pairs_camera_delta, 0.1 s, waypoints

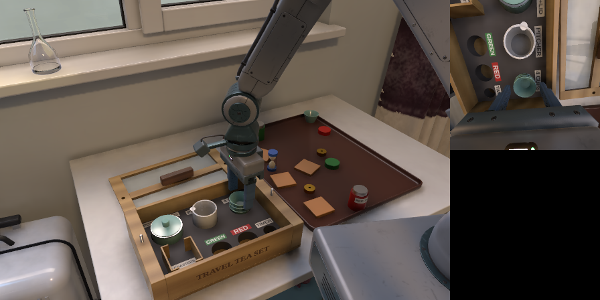R 35 99 800, 1 84 55, -45 -49 75, 62. Base. Camera 594, -1 -84 -55

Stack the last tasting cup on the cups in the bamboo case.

position x=+10 y=-41 z=-5 rotation rx=+0.0 ry=-0.3 rz=-0.4 grip=+3 | base forward=+0 left=+0 turn_left=+0.0
